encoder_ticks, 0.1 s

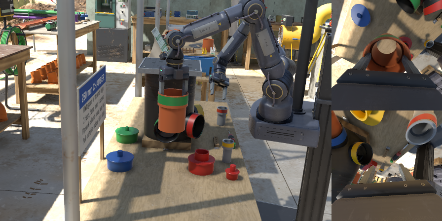R joints 23 37 -6 104 24 61 5, 385 -225 853, -15 70 -70, -77 -53 -37, 70. L joints -8 24 -40 85 -3 68 -72, 452 419 1001, -1 0 -100, -71 -71 0, 91. Torso joints 496. Base. Camera 10 1881 1420, 29 -91 -30, -95 -32 4
2308,2470,1983,3232,2322,2745,2105,70,1952,2315,1596,3010,2011,2818,1234,91,496,0,0,2048

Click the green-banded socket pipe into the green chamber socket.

2307,2470,1983,3234,2322,2744,2105,70,1952,2314,1596,3010,2011,2819,1233,93,496,-2,4,2045
